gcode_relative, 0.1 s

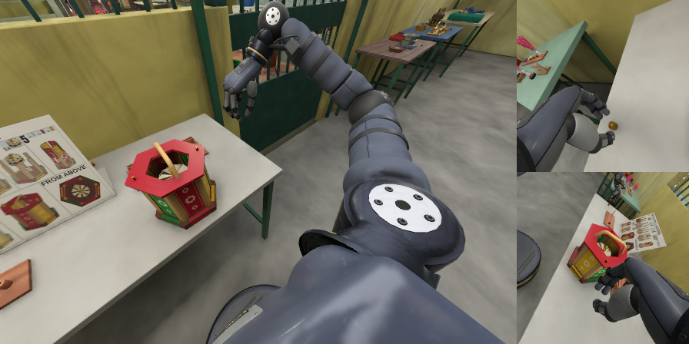R 481 -320 271, 0 0 -100, 17 99 0, 14, tips 15 32 124, 24 61 126, 7 61 125, -10 40 66, -21 40 59. L 542 685 74, 0 -1 -100, -70 -71 1, 28, tips 15 -25 125, 24 -68 126, 6 -68 125, -10 -40 66, -21 -39 59. Base. Camera 109 -51 537, 49 -44 -75, -66 -75 0

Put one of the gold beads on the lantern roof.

T1 G91 G1 X0.0 Y0.0 Z0.0 A0.0 B0.0 C0.0 S13.2
T2 G91 G1 X0.0 Y4.8 Z-3.5 A0.2 B0.0 C1.0 S28.3
